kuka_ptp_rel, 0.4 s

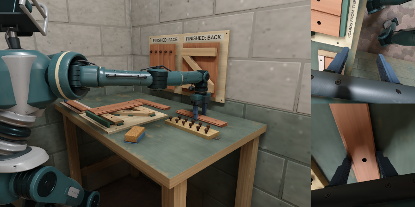R joints 78 70 -79 38 -93 87 -84, 411 -692 16, -1 0 -100, 78 -63 -1, 55. L joints 94 6 -82 115 -83 97 -18, 279 -47 115, 1 0 -100, -80 61 0, 61. Torso joints 308. Base. Camera -649 -681 361, 95 20 -26, 21 -98 -1

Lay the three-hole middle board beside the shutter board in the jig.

R: PTP_REL {A1 4.23, A2 0.90, A3 0.49, A4 1.92, A5 -2.52, A6 4.09, A7 1.03}
R: GRIP(45.6)
L: PTP_REL {A1 0.00, A2 0.05, A3 0.01, A4 0.07, A5 -0.01, A6 -0.01, A7 0.03}
